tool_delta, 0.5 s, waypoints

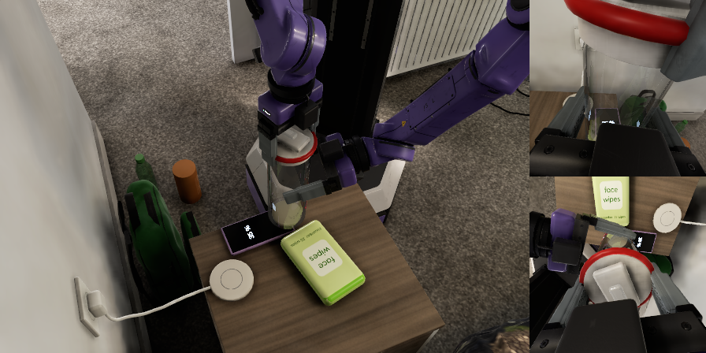R 32 605 523, 0 100 0, -76 0 -65, 80. L 28 703 522, -95 26 -18, -19 1 98, 77. Camera 888, -1 80 60, 100 2 0

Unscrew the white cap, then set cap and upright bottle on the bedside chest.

R500500500499499465490 L500500500500500500490
